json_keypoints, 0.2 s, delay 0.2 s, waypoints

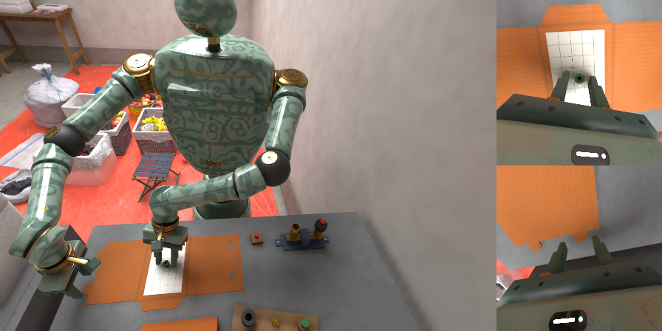R 595 -259 34, 1 1 -100, 98 21 1, 48. L 504 -66 21, 34 -3 -94, -8 -100 0, 36. Base. Camera 803 164 709, -74 -3 -67, -10 99 6
{"right": {"points": [594.3, -260.1, 153.9, 562.4, -266.1, 33.6, 628.5, -251.9, 34.3]}, "left": {"points": [463.8, -63.1, 134.2, 501.9, -94.1, 21.2, 506.5, -38.2, 21.4]}, "base": [0.0, 0.0, 0.000]}

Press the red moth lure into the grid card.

{"right": {"points": [593.7, -260.6, 153.9, 562.4, -266.0, 33.4, 628.5, -252.1, 34.5]}, "left": {"points": [456.3, -49.5, 170.5, 494.8, -81.4, 57.3, 499.1, -21.6, 57.8]}}
